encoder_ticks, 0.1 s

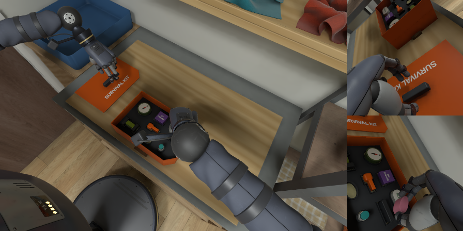R joints 91 55 -95 132 60 -61 50, 441 -115 137, 0 -1 -100, 82 58 0, 27, tips 14 26 124, 24 68 126, 6 69 126, -10 41 60, -22 40 54. L joints 66 59 -70 88 112 -73 -69, 510 269 68, 0 0 -100, 1 100 0, 51, tips 15 -13 125, 24 -80 125, 6 -80 125, -10 -40 66, -22 -39 59. Torso joints 649. Base. Camera 254 -207 642, 40 22 -89, 56 -83 4
3083,2673,968,3549,2733,1360,2613,27,14,26,124,24,68,126,6,69,126,-10,41,60,-22,40,54,2794,2719,1248,3051,3324,1221,1262,51,15,-13,125,24,-80,125,6,-80,125,-10,-40,66,-22,-39,59,649,0,0,2048

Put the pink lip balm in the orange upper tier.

3092,2671,961,3543,2790,1416,2498,13,14,31,123,23,66,125,6,66,125,-10,41,60,-21,40,55,2802,2721,1239,3052,3329,1222,1263,51,15,-14,124,24,-80,125,6,-79,125,-10,-40,65,-21,-39,59,648,0,0,2048
